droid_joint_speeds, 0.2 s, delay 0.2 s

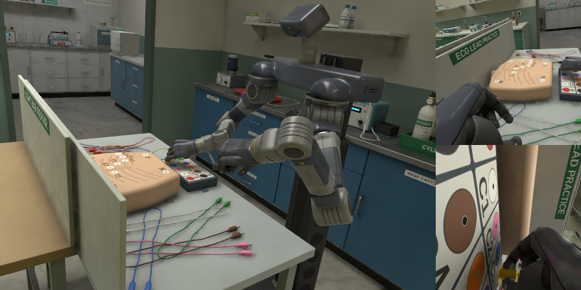R joints 75 45 -127 119 -34 -81 30, 445 -250 52, 41 -70 -59, 91 38 17, 2, tips 7 37 122, 16 62 125, 7 45 63, -10 43 56, -22 41 51. L joints 65 58 -30 84 99 -113 -17, 414 323 258, -18 -50 -85, -75 63 -21, 11, tips 15 -28 124, 15 -65 125, 6 -44 74, -10 -40 66, -21 -39 60. Torso joints 544. Base. Camera 753 1041 590, -35 -88 -33, -94 34 10

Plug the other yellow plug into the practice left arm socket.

[0.00, 0.00, 0.00, 0.00, 0.00, 0.00, 0.00, 0.93, 0.018, -0.021, 0.008, -0.005, -0.002, 0.000, 0.000, -0.010, 0.025, 0.001, -0.003, 0.018, -0.002, -0.004, 0.011, 0.00, 0.00, 0.00, 0.00, 0.00, 0.00, 0.00, 0.88, 0.000, 0.000, 0.000, 0.000, 0.000, 0.000, 0.000, 0.000, 0.000, 0.000, 0.000, 0.000, 0.000, 0.000, 0.000, 0.000, 0.000, 0.000, 0.00]
